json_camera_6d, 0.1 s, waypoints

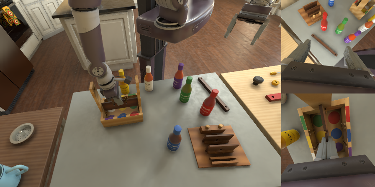R -99 39 657, 25 62 74, 14 74 -66, 5. L 422 -237 586, -38 88 29, -74 -47 48, 94. Base. Camera 614, -7 -65 -75
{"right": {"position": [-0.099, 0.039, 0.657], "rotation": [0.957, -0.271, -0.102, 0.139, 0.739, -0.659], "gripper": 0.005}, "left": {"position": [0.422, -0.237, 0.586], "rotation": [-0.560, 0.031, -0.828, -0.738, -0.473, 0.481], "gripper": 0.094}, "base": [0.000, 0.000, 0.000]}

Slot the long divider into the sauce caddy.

{"right": {"position": [-0.098, 0.057, 0.677], "rotation": [0.957, -0.271, -0.102, 0.139, 0.739, -0.659], "gripper": 0.000}, "left": {"position": [0.422, -0.237, 0.586], "rotation": [-0.565, 0.026, -0.825, -0.732, -0.477, 0.486], "gripper": 0.094}, "base": [0.000, 0.000, 0.000]}
